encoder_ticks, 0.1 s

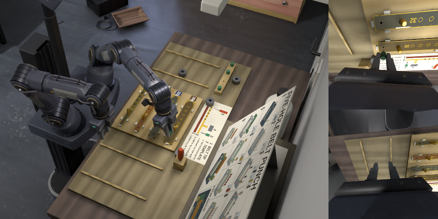R joints -16 3 -11 82 -20 97 3, 386 -300 196, 0 0 -100, 0 100 0, 30. L joints -44 62 -18 35 -6 84 24, 585 -118 97, 22 -4 -98, 17 99 0, 16. Torso joints 583. Base. Camera 1013 -1100 1524, -27 58 -77, 91 42 1
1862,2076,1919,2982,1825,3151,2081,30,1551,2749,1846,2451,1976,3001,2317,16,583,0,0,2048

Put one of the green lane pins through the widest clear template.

1862,2076,1919,2982,1825,3151,2081,30,1549,2748,1847,2471,1977,2980,2321,11,583,0,0,2048
